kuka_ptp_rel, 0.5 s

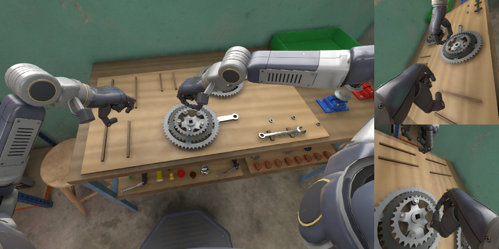R joints 43 98 -104 102 88 -39 12, 489 -80 68, -1 0 -100, 66 75 -1, 3, tips 18 33 107, 18 57 108, 7 45 63, -10 43 56, -22 42 51. L joints 52 55 -61 111 67 -88 -8, 451 145 101, 0 0 -100, -64 77 0, 19, tips 17 -23 106, 17 -71 108, 6 -44 74, -10 -40 66, -21 -39 60. Torso joints 508. Base. Camera 104 -10 537, 55 -8 -83, -15 -99 0

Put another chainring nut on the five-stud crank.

R: PTP_REL {A1 -2.51, A2 -0.09, A3 -0.75, A4 -1.10, A5 -0.81, A6 0.70, A7 1.10}
R: GRIP(0.0)
L: PTP_REL {A1 -0.05, A2 0.16, A3 0.15, A4 -0.03, A5 0.16, A6 -0.09, A7 0.06}
L: GRIP(19.3)
SET_torso({t1 -1.1})
